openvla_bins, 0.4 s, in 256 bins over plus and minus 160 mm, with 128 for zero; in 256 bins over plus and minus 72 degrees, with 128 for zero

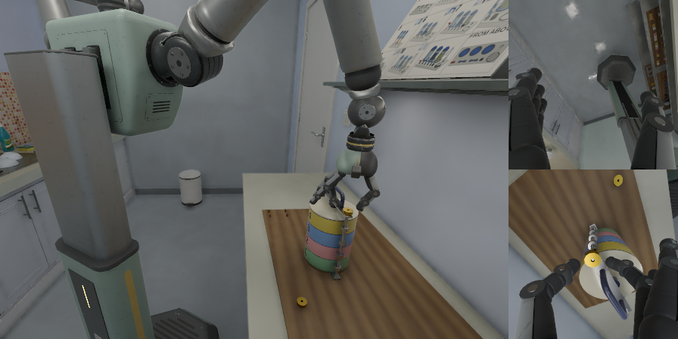R 246 87 597, -2 94 35, -94 -13 31, 34, tips 0 -27 144, 23 89 140, 0 24 146, -23 85 142. L -525 -429 1111, -2 94 35, 90 17 -40, 126, tips 0 76 145, 23 -74 147, 0 -74 147, -23 -74 147. Base. Camera 1367, 2 -94 -35

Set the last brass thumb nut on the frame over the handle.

101 175 114 128 131 129 75 128 129 128 128 135 123 128 127 128 128 135 122 127 128 128 128 128 128 255 128 128 128 128 128 128 128 128 128 128 128 128 128 128 128
